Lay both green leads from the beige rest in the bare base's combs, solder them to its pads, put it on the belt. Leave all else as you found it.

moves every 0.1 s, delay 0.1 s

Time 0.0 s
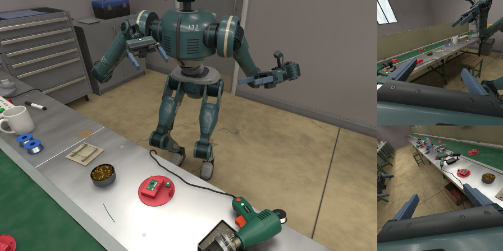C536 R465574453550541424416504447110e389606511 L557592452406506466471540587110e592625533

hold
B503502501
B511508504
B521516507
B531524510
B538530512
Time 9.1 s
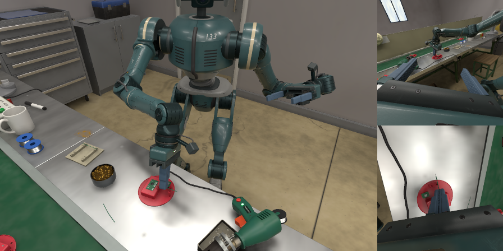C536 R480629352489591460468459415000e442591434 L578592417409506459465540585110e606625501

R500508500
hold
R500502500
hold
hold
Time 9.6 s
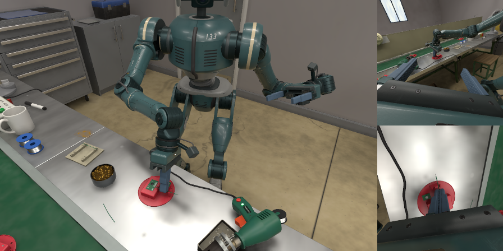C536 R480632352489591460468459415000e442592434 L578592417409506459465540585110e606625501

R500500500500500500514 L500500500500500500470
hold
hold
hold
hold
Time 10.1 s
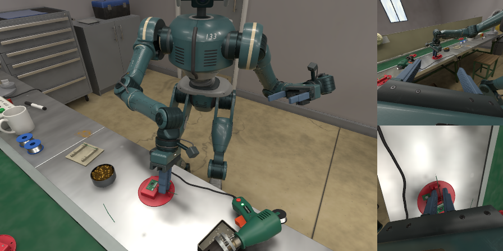C536 R480632352489591460468459415014e442592434 L578592417409506459465540585086e606625501

hold
R500495501 L499500498502499499500
R499485501 L497501495505498498500
R491478506e490498501 L495502492509497497500
R478478515500501500500 L494503488514496496500
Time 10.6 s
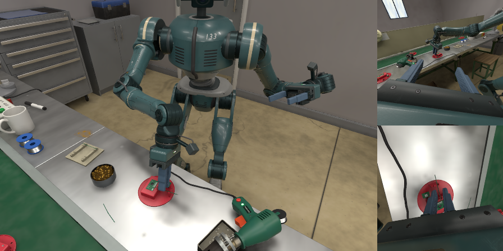C536 R480628352490591460468459415014e442591434 L577593415410510458464536586080e607624501

R465485525 L492503486516495495500
R458491530501501500500 L491503485517494494500
R455497533501502500500 L492503485517493494500
R454500534 L492503485517493494500
R453501534501502500500e458510531 L492503485517492494500
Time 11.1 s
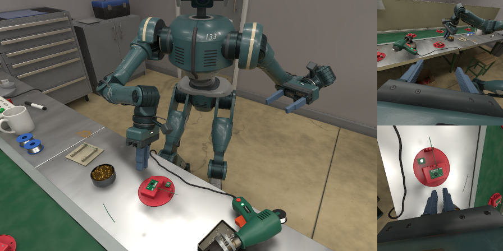C536 R460622366489591460466459415014e423594441 L573594408416532455458514589080e619616497

R453501534e460509534 L492503485517492494500
R453501534501501500500e462507537 L492503484516491494500
R453500534501501500500 L492503484516491494500
R453500534501502500500 L492503485516491494500
R453501534 L493503484516490494500
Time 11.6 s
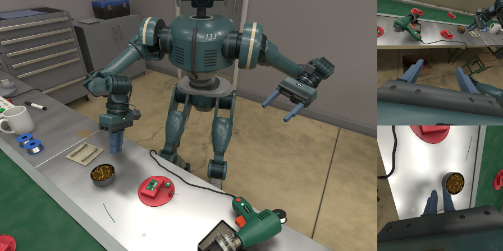C536 R436622384488591461464460416014e402598460 L569596400428554457445493583080e633602486

R453501534500502499500 L492503484515489494500
R454501533 L492502484514489494500
R459503530501502500500 L493502485512489494500
R465507525 L494502487510490494500
R473509519 L495501490508492496500
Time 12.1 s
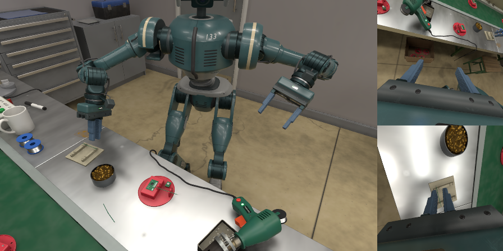C536 R413623401488592462461461417014e387593484 L565597391442571460429481568080e640584469

R481508513 L497501493506494497500
R490505508 L499501495
R496502503500501500500 L500500498501499499500
hold
hold
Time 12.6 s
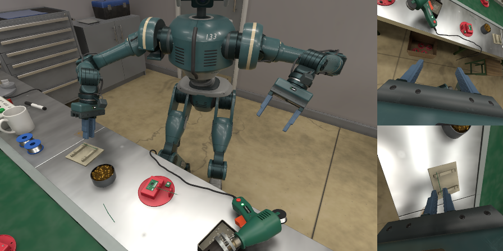C536 R406626406487592463460461417014e383590494 L564597389448577462424479561080e641576462

hold
hold
R499508498
R498515495
R497516494
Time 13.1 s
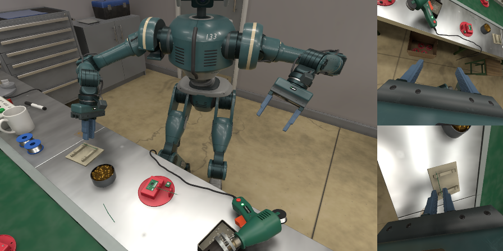C536 R406628406487592463460461417014e383591494 L564597389448576462424479561080e641576462

R498513495
R499510496
R499508497
R499505498
hold
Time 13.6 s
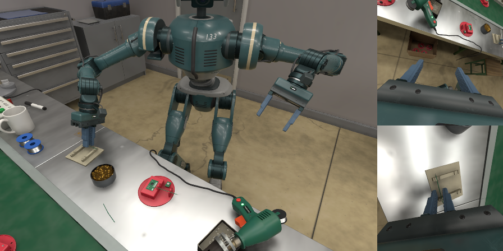C536 R405634403487592463460461417014e384593493 L564597389448576462424479561080e641576462

hold
hold
R500500500500500500486
hold
hold
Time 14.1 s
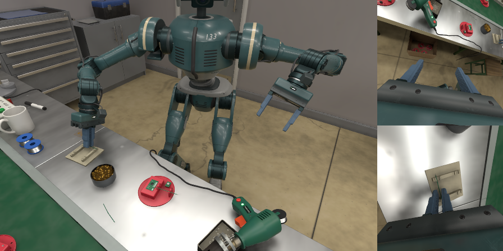C536 R405634403487592463460461417005e384593493 L564597389448576462424479561080e641576462

hold
R501494500 L499501498501499499500
R502485499 L497501495503496498500
R509478494 L495501491505493497500
R521478486499499500500 L494501487507489495500
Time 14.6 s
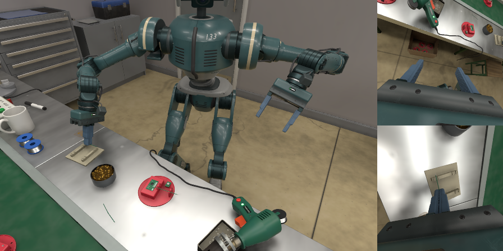C536 R406630403487592463460461417000e384593492 L563597387451578462421479558080e641574460

R534482478 L493502483508487493500
R543489473499499500500 L492502482508486493500
R547495471499498501500 L492501481507485493500
R548498470498498501500 L492500481505484492500
R548498470 L492500481504484492500e478469468
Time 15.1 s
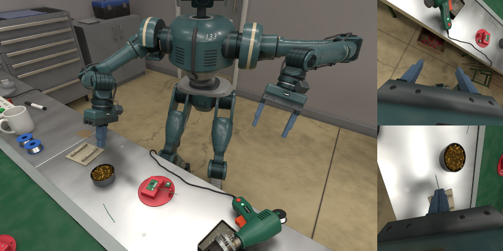C536 R425624390487591461463459417000e392596474 L559598378470588464408483534080e636556444

R548498470498498500500 L492501481503484493500
R548498470e535504462 L492501481502483493500
R548498470498498500500e537502464 L492500481501483492500
R548498470e539499466 L491500480501484492500
R547498470498498501500 L492500480500484492500
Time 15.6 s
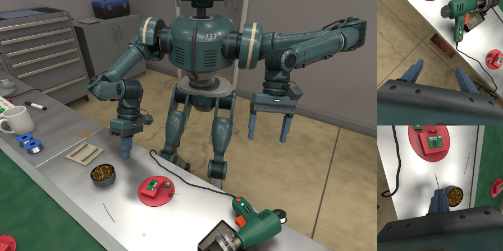C536 R450623374488590458465456417000e409598453 L555598368494593463400496504080e623541429

R547499470 L492500481499484492500
R547499471498498500500e538486473 L492499482498484493500
R543501473e534483477 L492499483498485493500
R536505477498499500500 L493499485498488494500
R527507482 L495500489498491496500
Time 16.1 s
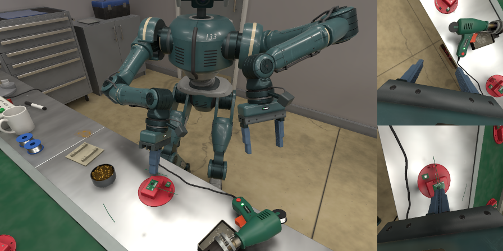C536 R474622359488589456468454417000e429593438 L551598358518591463403509476080e605532417

R519507488499499500500 L497500493498494497500
R510504494 L499500496499496498500
R504502498 L499499498
hold
hold
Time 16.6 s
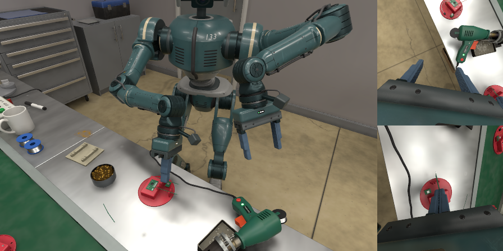C536 R481625355488588454468453417000e438591435 L549598356524590463406512468080e598530414

hold
hold
R499507499500501500500
R499513499500502501500
R499515499
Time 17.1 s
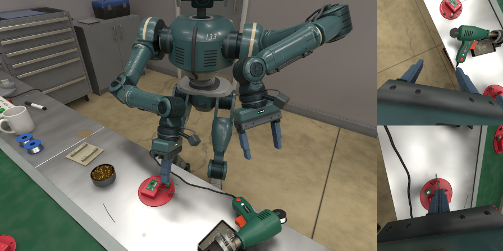C536 R481627355488588455468453418000e438591435 L549598356524590463406512468080e598530414

R500511499
R500509500
R500508501
R500505500
hold
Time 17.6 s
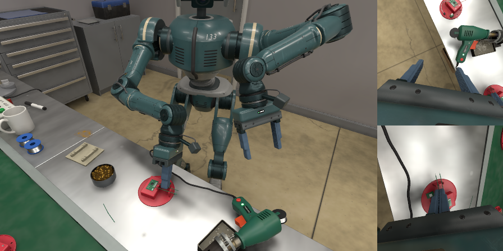C536 R481632355487588455467453418000e439593435 L549598356524590463406512468080e598530414

hold
hold
R500500500500501500514
hold
hold
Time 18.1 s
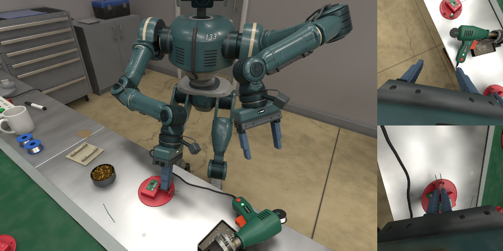C536 R481632355487588455467453418011e439593435 L549598356524590463406512468080e598530414

hold
hold
hold
hold
hold
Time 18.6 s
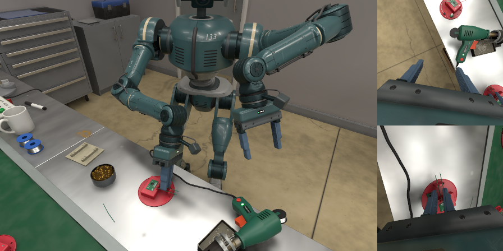C536 R481632355486588455467453418014e439593435 L549598356524590463406512468080e598530414

R500498500
R499491500
R499483501500499499500
R495481502502498495500
R492484502503498490500
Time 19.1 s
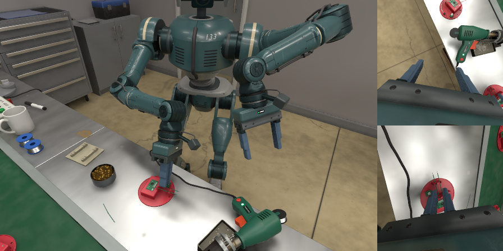C536 R480628355488588455467453418014e438592435 L549598356524590463406512468080e598530414

R488488503504498485500
R487491504505497483500
R485493504506496483500
R485496504506496483500
R485499504506497482500
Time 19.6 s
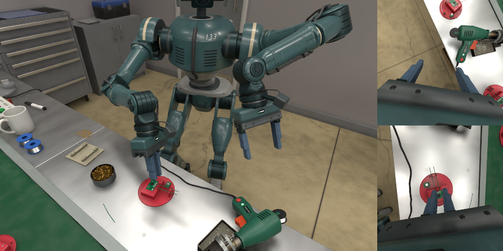C536 R474622357515592463461471413014e429592438 L549598356524590463406512468080e598530414

R485500504505497482500
R485501504505497483500
R486503504505497484500e494509508
R488504504504497486500
R490506503504497488500
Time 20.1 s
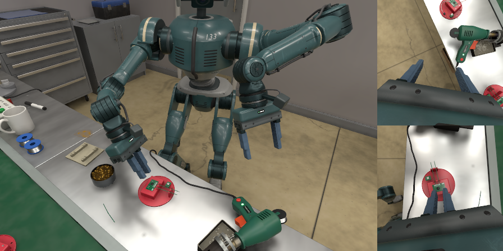C536 R466623359544586473460492409014e423596442 L549598356524590463406512468080e598530414

R492504502503498491500
R496503502502499494500
R498502501
hold
hold
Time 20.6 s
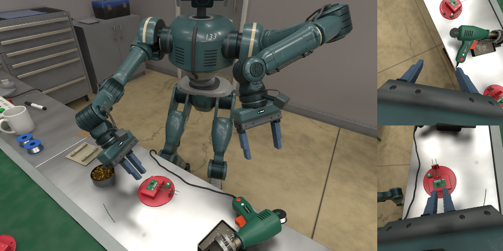C536 R463625360555581478462500407014e422598444 L549598356524590463406512468080e598530414

hold
hold
L501500500
L504499500500498501500
L509497499500496502500
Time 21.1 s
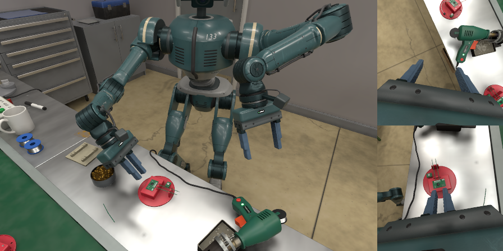C536 R463625360554581478462500407014e422598444 L550598356524590463406512468080e598530414

L514495498500494504500
L519493498501493505500e515498510
L523492499501491507500e517497513
L526491499501488508500e520498515
L530491500501486510500e524501517
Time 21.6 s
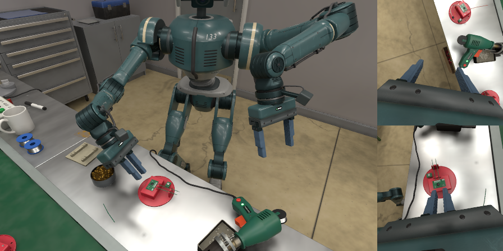C536 R463625360554581478462500407014e422598444 L559595355520592467410504456080e604529418

L532491501501486512500e526503519
L533492503501485514500e528506522
L532493505502483517500e529509524
L532494506502482519500e530512526
R500499500 L531495507502482521500e530516527
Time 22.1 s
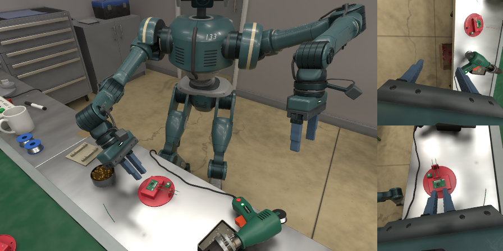C536 R463625360554581478462500407014e422598444 L575591357504596473428484433080e618532428

L528498508502482523500e529521528
L526500508503482525500e528527528
L524503508503483526500e525533526
L521506507503484526500e522538524
L517510506504485525500e518543521
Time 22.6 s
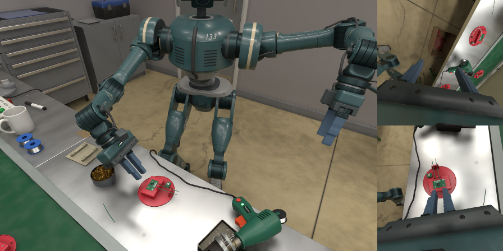C536 R463624360554581478462500407014e422597444 L589591361470592473465463414080e633544443

L513515504504486524500e512546516
L507520502505488522500e507547512
Re500501499 L498523500506492520500e501548505
L490525499507495518500e496548499
L477524496506498518500e490547491
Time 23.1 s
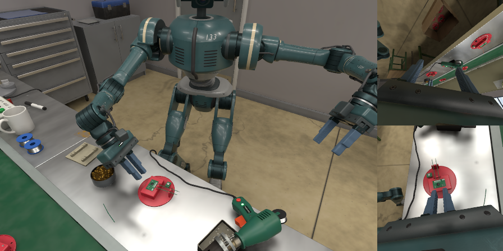C536 R464624360554581478462500407014e422598444 L592600362441576472499464407080e639568451

L467524495507500516500e485546486
L456519492506503515500e479543479
L445514492506506514500e473539473
L436508493506508513500
L430503494505511510500
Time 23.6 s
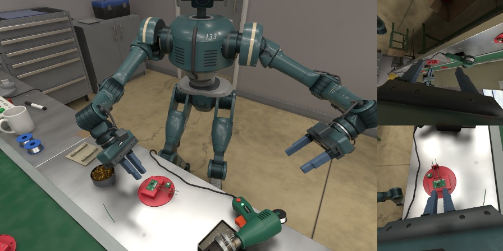C536 R463624360554581478462500407014e422597444 L569610359421559484503477403080e630592442

L428498495503513506500
L430497497500514501500
L436499498497514494500
L445503497494514487500
L457507494491514481500
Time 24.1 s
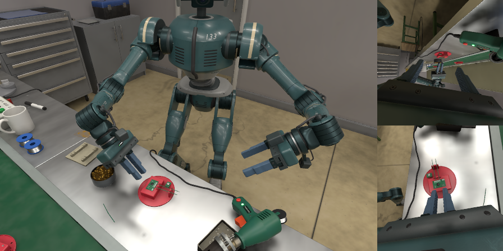C536 R463624360554581478462500407014e422597444 L533610357419558505479478405080e610600422

L472510489488512476500
L485510483485511471500
L496507478482510469500
L504501475481510468500
L510496475480511468500
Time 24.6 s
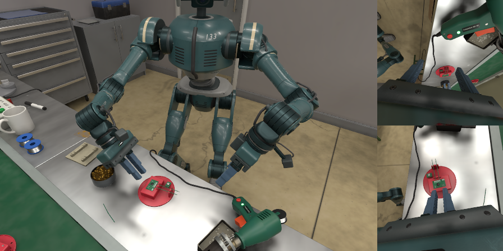C536 R463624360554581478462500407014e422597444 L523614349456590500447474419080e592590407

L512490475481512470500
L511487478484514472500
L509486481487515475500
L507487485490516478500
L505488488492516480500e488482495
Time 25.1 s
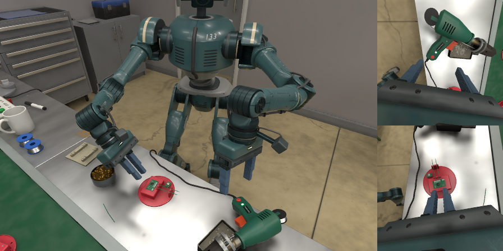C536 R463624360554581478462500407014e422597444 L528608338502597476419487443080e582576400

L504489490494515483500e491482496
L503490492496513486500
L503492493497510488500
L502494495498508491500
L501495497499506493500
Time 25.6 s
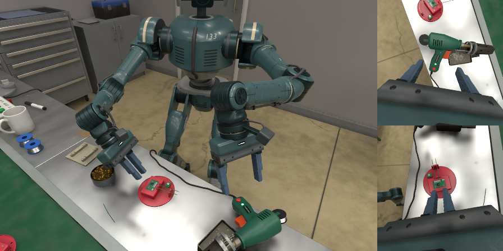C536 R463624360554581478462500407014e422597444 L530603333521591465407508464080e577569399

L501497498499504496500
hold
hold
L501508500500500500500
L501516500
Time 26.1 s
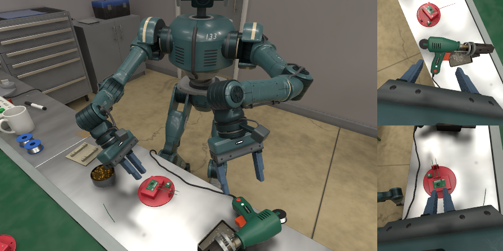C536 R463624360554581478462500407014e422597444 L530602332524590463406512468080e576567399

L501522500
L500523500
L499519500500500499500
L500513501
hold
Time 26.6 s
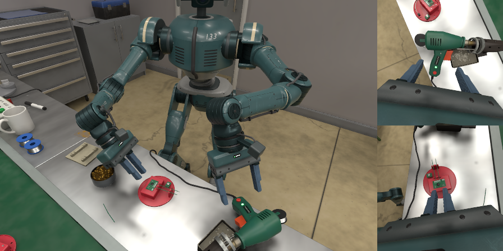C536 R463624360554581478462500407014e422597444 L530613332525590463406513469080e576572399

L500502500
hold
hold
R502503500500500500540 L502505496
R503505499500500500540 L504510491501500500500
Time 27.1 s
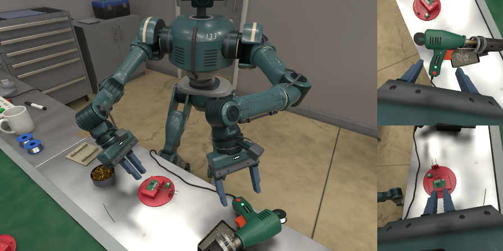C536 R463624360554581478462500407014e422597444 L530614332525590463406513469080e576573399

R504507499500500500540 L505514489
R504506499500500500540 L505514489
R504506499500500500540 L504512491
R504506498500500500540 L503510493500501500500
R504507499 L502508495
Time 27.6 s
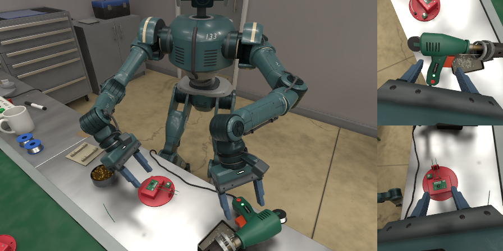C536 R466628359554581478462500407057e423598444 L533620327525590464406513469080e574575399

R504507499 L503508496
R504506499 L502508497
R504506498 L503508497
R504506498 L502508497
R504507498 L502508497
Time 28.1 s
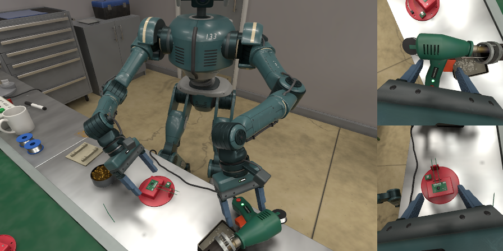C536 R468631358554581478462500407084e425599443 L534624325524590464406513469080e574576399

R504506499 L502507497
R504506499 L502506497
R504506498 L501504498
R504506498 L500502499
hold
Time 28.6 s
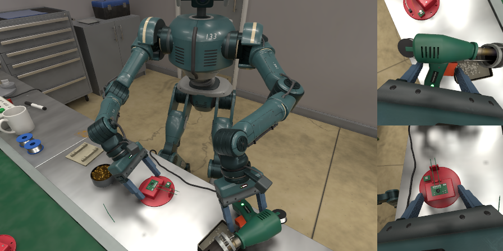C536 R470634358555581478462500407084e427600443 L535628324524590464406513469080e573578399

hold
hold
R500500500
R500500500500500500481 L500500500500500500460
L500500500500500500460
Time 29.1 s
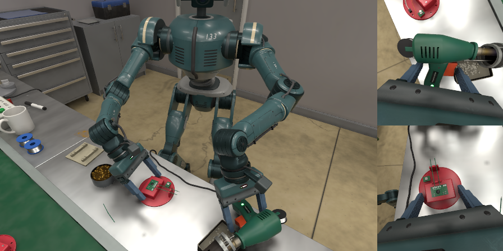C536 R470635357555581478462500407084e427600443 L535628324524590464406513469080e573578399

L500500500500500500460
L500500500500500500460
L500500500500500500460
L500500500500500500490
R500500500500500500497 L501500501500500500490
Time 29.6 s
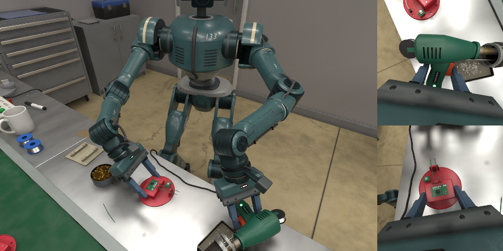C536 R470635357555581478462500407067e427600443 L535628324524590464406513469051e573578399

L508499504500500500490
L516497509500500500490
L524496512
L529496515
L535495518
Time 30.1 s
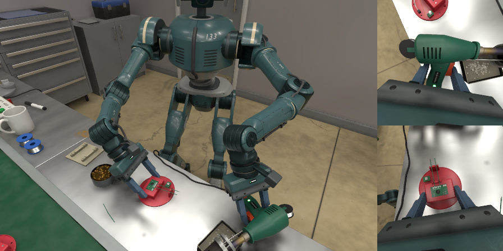C536 R470635357555581478462500407067e427600443 L542627328524590464406513469051e581578401

L539494521
L538490521
L534483519500500499500
L519466514499502497500
L503452509497504494500
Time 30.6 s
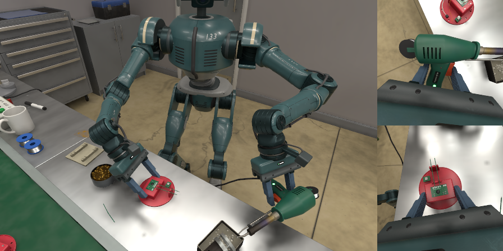C536 R470635357555581478462500407067e427600443 L561621338525590463406514470051e602577408

L491446506495506492500
L486449505494507490500
L483458506493508488500
L480468507492509487500e488485493
L479477507492510487500e489484494
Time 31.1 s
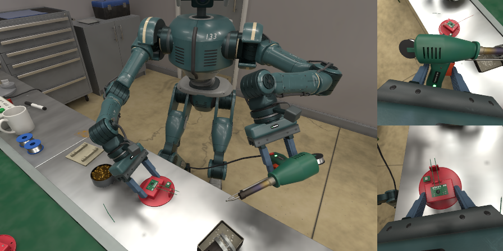C536 R470635357555581478462500407067e427600443 L555597341534580451406527479051e601568407

Re500499500 L478483507491511486500e489480495
L477486507491511486500e487476495
L477486508491511486500e486474496
L477485508492511486500e485472497
L477485508492511486500e481472497
